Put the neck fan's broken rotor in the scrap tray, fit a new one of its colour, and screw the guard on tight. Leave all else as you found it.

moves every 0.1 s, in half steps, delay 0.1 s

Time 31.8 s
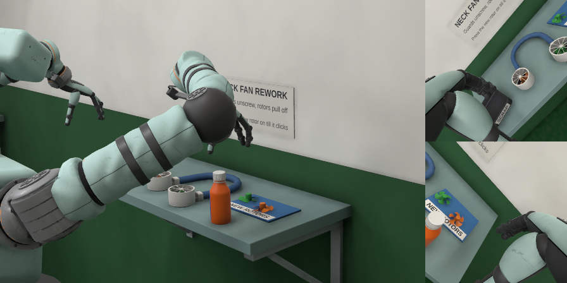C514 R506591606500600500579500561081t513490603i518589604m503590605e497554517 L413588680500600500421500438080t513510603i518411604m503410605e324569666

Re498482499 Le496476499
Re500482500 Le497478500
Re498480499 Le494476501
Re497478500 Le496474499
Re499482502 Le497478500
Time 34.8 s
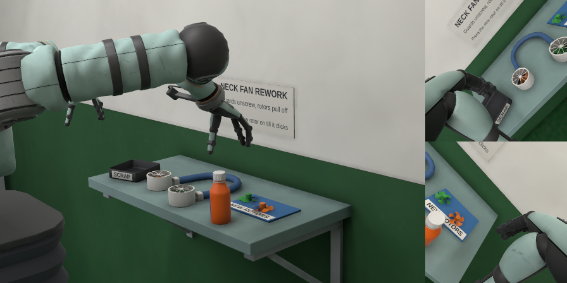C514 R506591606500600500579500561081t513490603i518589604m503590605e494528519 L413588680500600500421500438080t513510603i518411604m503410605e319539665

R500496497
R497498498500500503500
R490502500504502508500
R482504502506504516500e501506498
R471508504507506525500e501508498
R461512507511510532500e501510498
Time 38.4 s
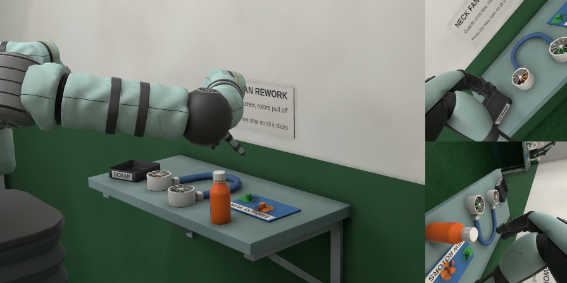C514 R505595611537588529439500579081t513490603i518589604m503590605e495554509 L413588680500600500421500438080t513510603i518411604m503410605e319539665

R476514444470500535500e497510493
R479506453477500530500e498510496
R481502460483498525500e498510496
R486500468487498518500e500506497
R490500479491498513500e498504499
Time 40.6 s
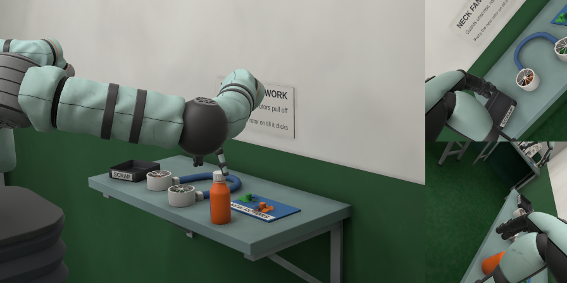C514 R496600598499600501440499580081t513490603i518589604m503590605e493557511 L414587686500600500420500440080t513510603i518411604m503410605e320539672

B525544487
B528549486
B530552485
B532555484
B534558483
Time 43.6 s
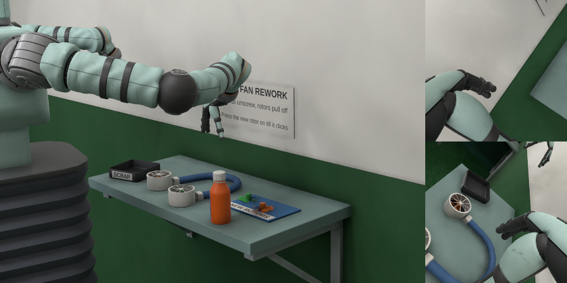C514 R497600677499600500455500589081t513490603i518589604m503590605e479557592 L433587778500600500411500455080t513510603i518411604m504410605e338539782

Lm502500500
hold
hold
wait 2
R498510499t500502501i500498501m500497500 L502502487500512500500
R500526500t500508501i500492501m500492500 L508510471500526500500
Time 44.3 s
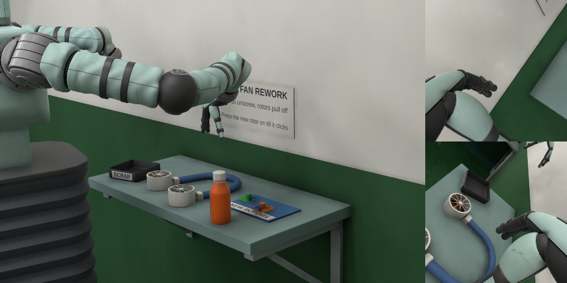C514 R497600677499600500455500589081t513490603i518589604m503590605e479557592 L433587779500600500411500455080t513510603i520411604m506410605e338539782

R500550500t500511501i500489501m500488500 L513518450500546500500
R500570500t500512500i500488500m500488500 L519526431500566500500
R500576500t500512500i500489500m500488500 L525532420500578500500
R501576498t500512500i500489500m500488500 L525534415500582500500
R500566497t500504500i500499500m500499500 L525534415500584500500
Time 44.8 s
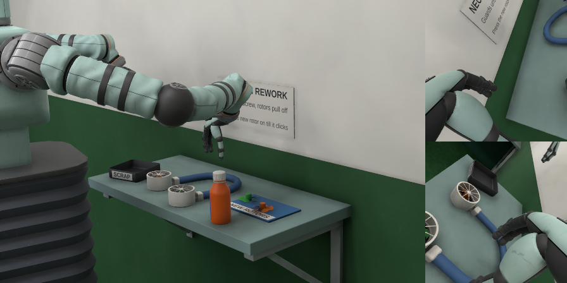C514 R498615678499600500455500589058t513504604i518574605m503575605e477565594 L437594764499600500400499503080t513510603i520411604m506410605e343546782

R498554499t500510500i500495500m500498500 L525534415498586499500
R498538499t500504500m500496500 L525534412498586499500
R498522496t500504500m500495500 L524534414500584500500
R498508496501502498500t500499500i500499500m500498500 L524534414500584500500
Rt500508499i500494499m500498499 L525534412500584500500
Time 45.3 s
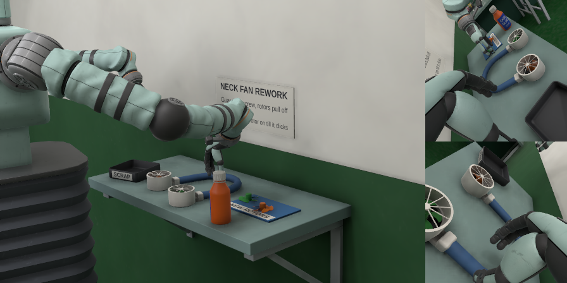C514 R498629678499600500455500589040t513514605i518566606m504567605e474573597 L444605741499600500433500574080t513510603i520411604m506410605e361561780

Rt500501500i500498500m500498500 L526532413500584500500
R498496499t500507499i500495499m500497499 L525532415500584500500
Rt500497500i500502500m500499500 L524534414501584498500
L524534417501584498500
L522532423500584500500
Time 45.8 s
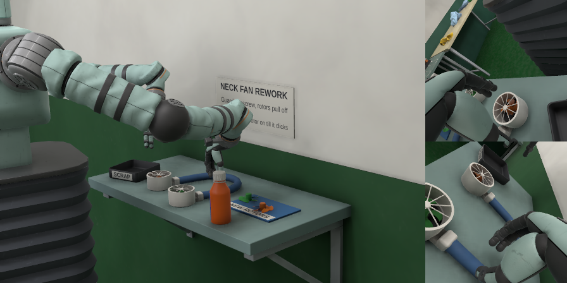C514 R498629678500600500456500590032t513519604i518562605m504564605e474573597 L452615717499600500509500600080t513510603i520411604m506410605e389570766

L518530432500582500500
L512526452501582498500
L505522472501584498500
L500520490501584498500
L497518498501584498500
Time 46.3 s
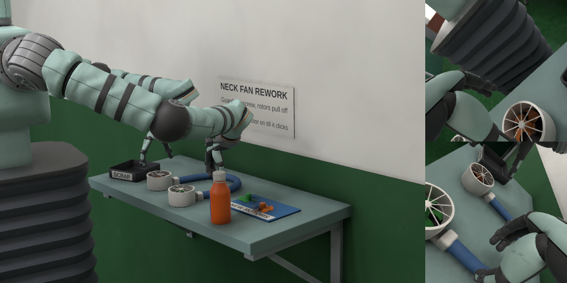C514 R498629677500600501456499590037t513515604i518565605m504564605e474573596 L457624702499600500578500562080t513510603i520411604m506410605e412569743

L496516502500580500500
L496514502500574500500
L497510500501554498500e515492471
L497506500501534498500e511488484
L498500503501516498500
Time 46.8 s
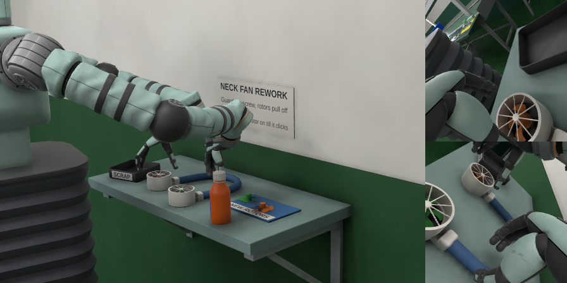C514 R498629677500600501456499590037t513515604i518565605m504564605e474573596 L457629701500600500600500497080t513510603i520411604m506410605e419568731

L496498502
L496498502500500500500
hold
hold
hold
hold
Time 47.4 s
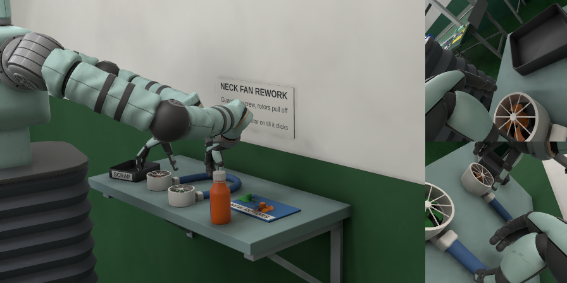C514 R498629678500600501456499590037t513515604i518565605m504564605e474573596 L457629702500600500599500490080t513510603i520411604m506410605e420567730

R496496502 L494496501
L494494501
L494494501
hold
hold
R498504503 L497502500
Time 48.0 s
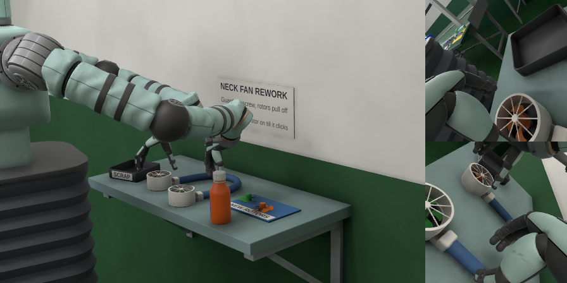C514 R498629678500600501456499590037t513515604i518565605m504564605e474573597 L457629702500600500599500490080t513510603i520411604m506410605e419566731

R497512505 L499506502
R497522505 L499514502
R498532503 L496520502
R496534502 L496518502
R497528500 L497514500
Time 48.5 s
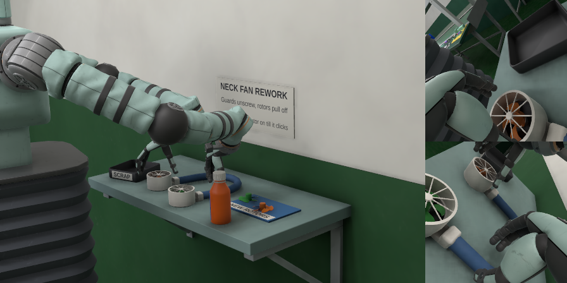C514 R498636679499600501456499590037t513515604i518565605m504564605e472577600 L457633702500600500599500490080t513510603i520411604m506410605e419570729

R497518500 L497510500
R497508500 L497504500
R497502500
hold
hold
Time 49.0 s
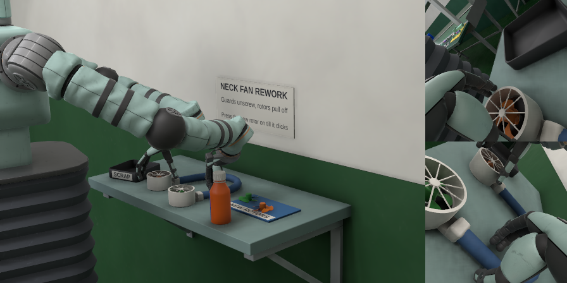C514 R498640679500600501456499590037t513515604i518565605m504564605e471578601 L457635702500600500599500490080t513510603i520411604m506410605e418571727

hold
Rt500505500i500496500m500496500 Lt500495501i500508501m500506500
Lt500489501i500514501m500511500
Ri500496500m500496500 Lt500488501i500514501m500512500
Rt500504500i500496500m500496500 Lt500488500i500504500m500512500
Ri500496500m500496500 Lt500501500i500499500m500505500
Rt500503500i500496500m500496500 Lt500498500i500501500m499500500
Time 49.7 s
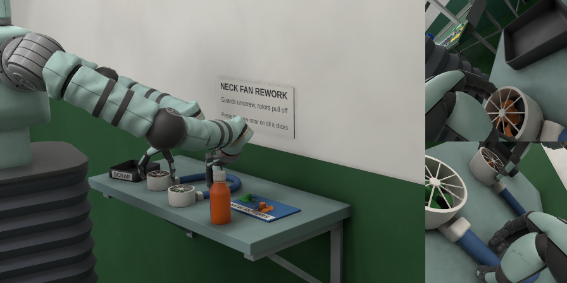C514 R498640679500600501456499590028t513520604i518560605m504560605e471578601 L457635702500600500599500490066t513501604i520422605m506423605e418571727

Rt500503500i500496500m500496500 Lt500483501i500508501m500506500
Rt500504500i500496500m500496500 Lt501467498i499516500m500514498
Ri500496500m500496500 Lt503458493i499521499m500520496
Rt500504500i500499500m500501500
Rt500506498i500496499m500498499 Li498521499
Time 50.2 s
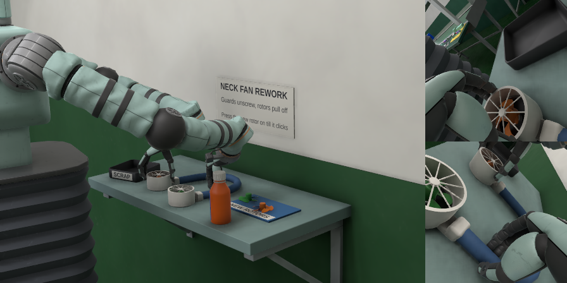C514 R498640679500600501456499590018t513524605i518554605m504554605e471578601 L457635702500600500599500490062t513499605i521423606m505424605e419571727

Rt502520493i499487495m500493497
Rt503530485i499479491m500488495
Rt504532484i499477490m500487495
L497498500500492500500
Ri499477490 L497498500500476500500
Rt504531484 L497496500500464500500
L499496502500456500500
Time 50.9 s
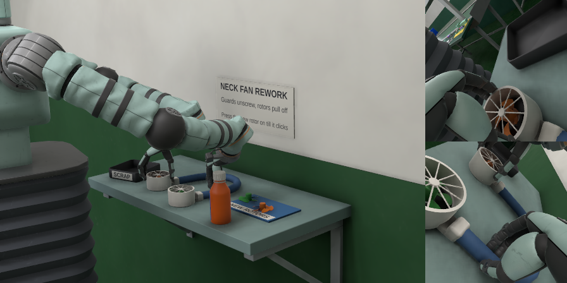C514 R498640679500600501456499590013t513527604i518553605m503553605e471578601 L457635702500600500600500498062t509498604i521423606m505424605e418571728

L499498502501454498500t511461493
L499496502500456497500t517462494i496522498m498522496
L500496503498466499500t520463494m497523496
Lt522463494i495522498
L499496502501492498500
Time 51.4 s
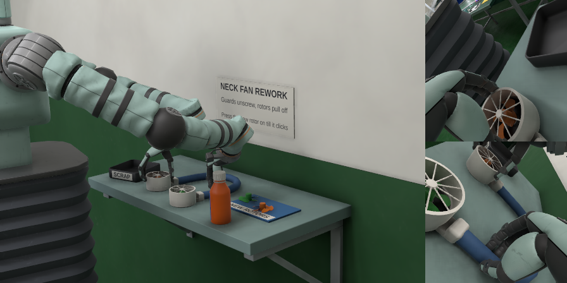C514 R498640679500600501456499590013t512527604i519552605m503553605e471578601 L457635702499600500594501533061t504497604i522423605m506422605e416572732

hold
Lm500519497
L498498503498492499500
L498498503500484500500t501459493m501516497
L496498502500470500500t499459493i499521499
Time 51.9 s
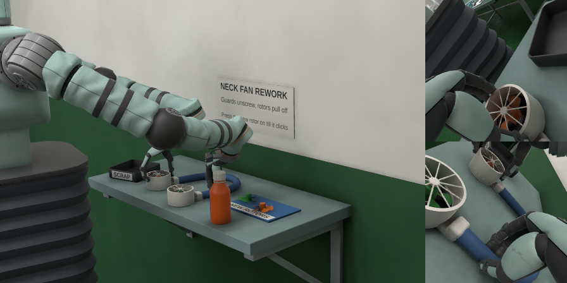C514 R498640679500600501456499590013t514527604i519553605m503553605e471578601 L457635702500600500592500539062t521499605i519423605m504426605e416572734

Rm501487494 L496498502500450500500t498459493
L495498504500432500500
L497498505501416498500t499460493
L497498505501406498500
L495498504498398499500
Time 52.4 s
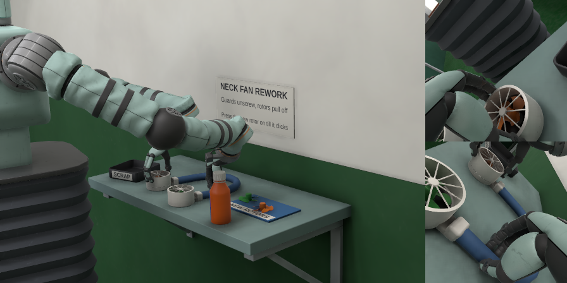C514 R498640679500600501456499590013t513527604i519553605m503553605e471578601 L458635702500600501562499579062t516498605i519423605m504425605e409575744

L495498504498394499500m502518497
L495498504500394500500
L495498504500394500500
L496498502500392497500
L494498501500392497500e441526518
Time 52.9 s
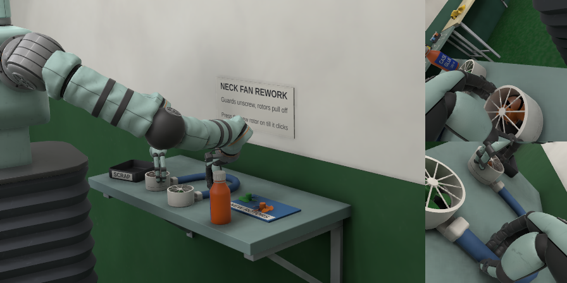C514 R497640679500600501456499590013t513527604i519553605m503553605e471578601 L457635703499600501459499591062t513498605i520423605m505424605e386581761

L492498497501394498500
L494498498501394498500
L497498498501394498500
L497498498501392498500e475582417
L497498498501392498500t502461493i498522499m500519497
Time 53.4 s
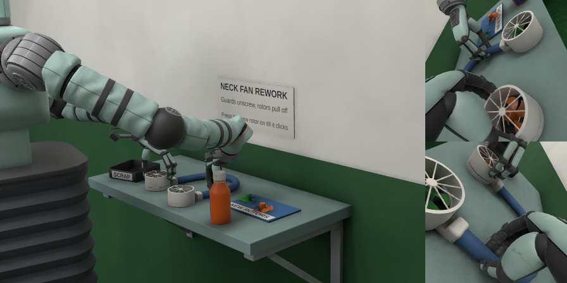C514 R498640679500600500456499590013t513527604i519552605m503553605e471578601 L456635703499600500403499524062t514498605i520423605m505424605e377593756

L498498496501396498500
L498496496503400500500
L498496496503414500500
L498496496503440500500
L497496498502466501500
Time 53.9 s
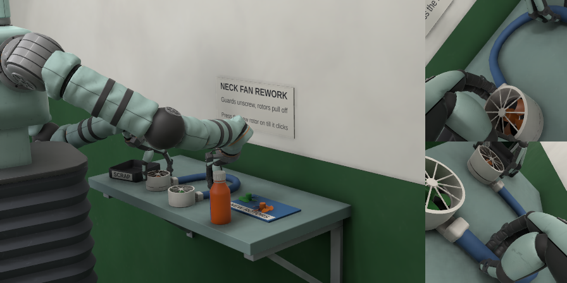C514 R498640679500600500456500590013t513527604i519552605m503553605e471578601 L456635703500600500423500437062t511498605i520423605m505424605e374611723

L497498500500486500500
hold
hold
Lt506461493
hold
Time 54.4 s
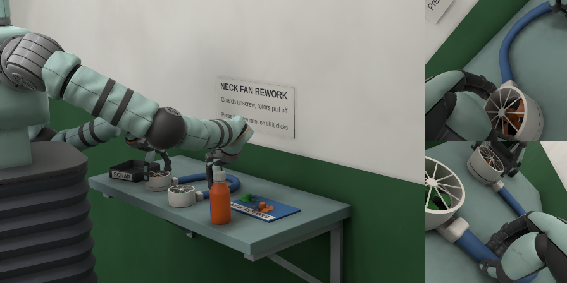C514 R498640679500600500456500590013t513527604i519552605m503553605e471578601 L456635703500600500433500426062t511498605i520423605m505424605e375612716

Rt505529486 Lt504470497i498517500m500515498
Rt504526488i498481491m501489495 Lt501490501i499506501m500505500
Rt504524490i498483493m501490496 Lt499500500i500499500m500499500
Rt503522491i496484493m500492496 Lt499501500i500499500m500499500
Rt502522492m500493497 Lt500501500i500498500m500498500
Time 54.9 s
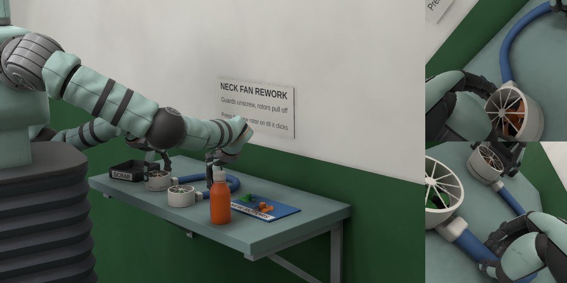C514 R498640679500600500456500590014t515526604i522551605m505552605e471578601 L456635703500600500433500426065t511501604i520422606m505424605e375612716

Rt502521492i497486494 Lt500501500i500498500m500498500
Rt503520493i499487495m500493497 Lt500504500i500494500m500494500
Ri500488496 Lt501509499i500493500m500488500
Rt503519493 Li500493499m500490500
hold
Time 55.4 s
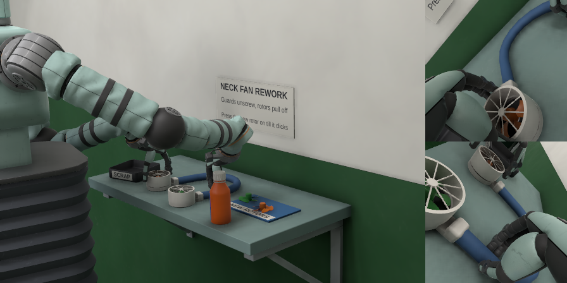C514 R498640679500600500456500590014t513526604i517552605m504553605e471578601 L456635703500600500433500426078t511506604i521415605m505416606e375612716

Lt501501500
hold
Rm500494497 Li499499500
hold
L497496500500502500500
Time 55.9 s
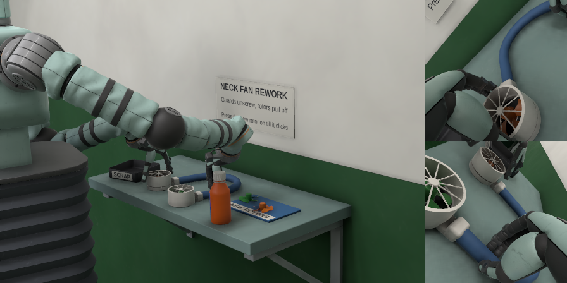C514 R498640679500600500456500590014t514526604i518552605m504553605e471578601 L456635703500600500433500426080t513510603i520412605m505410605e375612716

L497496500500514500500e502496528
L499498502500530500500
L499498502500556500500
R497498500 L499498502500580500500e500460622
Rt502518494 L498498503500594500500
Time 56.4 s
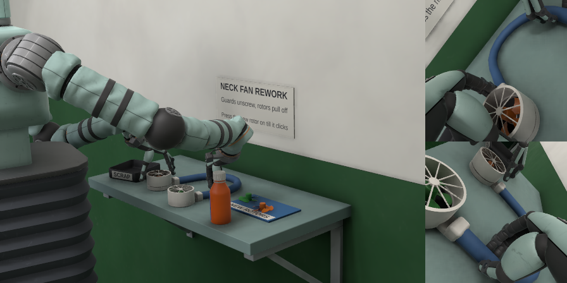C514 R498640679500600501456499590014t514526604i518552605m504553605e471578601 L456635702500600501413500451080t513510603i520412605m505410605e375610727

L499498504499602502500
L499498502496604502500
L499496502497602500500
L500496500497604500500
L500496500497604500500
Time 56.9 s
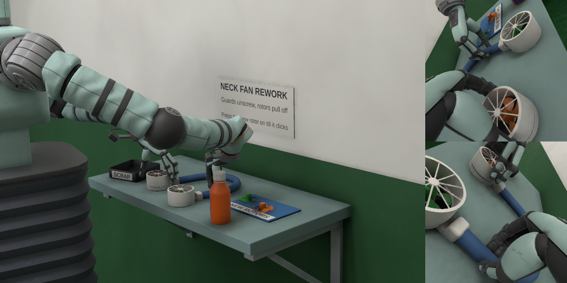C514 R498640679500600500456500590014t514526604i518552605m504553605e471578601 L456635703500600502410499543080t513510603i520412605m505410605e377591758

L502494501497602500500e552442517
L503494502499602502500
L501496498499602502500
L501496496497604500500
L499496494499604502500
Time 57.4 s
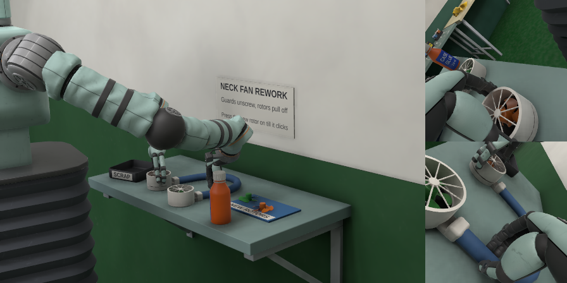C514 R498640679500600500456500590014t514526604i518552605m504553604e471578601 L457635704500600501485499599080t513510603i520412605m505410605e391577761

L499496494499604502500
L498496496500604500500
L498496496502602501500
L498496496502602501500
L497496498502604501500
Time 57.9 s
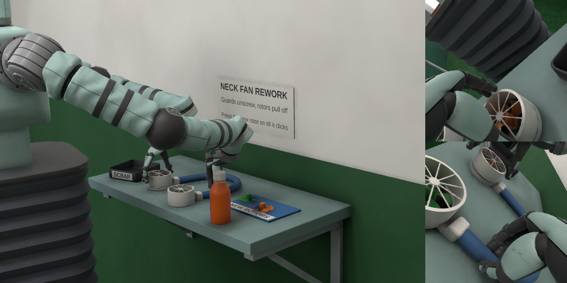C514 R498640679500600500456500590014t514526604i518552605m504553604e471578601 L457635703500600500574500567080t513510603i520412605m505410605e410572744

L495496497503598500500
L495496497503590500500
L496498499502568501500
L496498502502542501500
L496498502501520498500
